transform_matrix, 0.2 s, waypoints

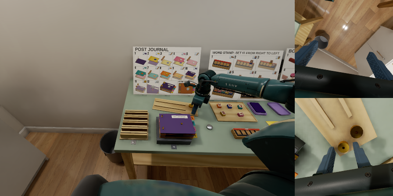R 447 -456 30, 1 0 -100, 59 -81 0, 40. L 321 329 415, 0 0 -100, 0 100 0, 110. Base. Head -22 42. Camera 107 -31 542, 69 -28 -67, -37 -93 0
right matrix: 0.807 0.591 0.007 0.447 0.591 -0.807 -0.001 -0.456 0.005 0.005 -1.000 0.030; gripper: 0.040
left matrix: -1.000 -0.001 0.001 0.321 -0.001 1.000 0.000 0.329 -0.001 0.000 -1.000 0.415; gripper: 0.110
base: 0.000 0.000 0.000
head: -0.383 0.732

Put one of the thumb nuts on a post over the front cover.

right matrix: 0.807 0.591 0.009 0.447 0.591 -0.807 -0.001 -0.455 0.007 0.006 -1.000 0.020
left matrix: -1.000 -0.001 0.001 0.321 -0.001 1.000 0.000 0.329 -0.001 0.000 -1.000 0.414
head: -0.380 0.733
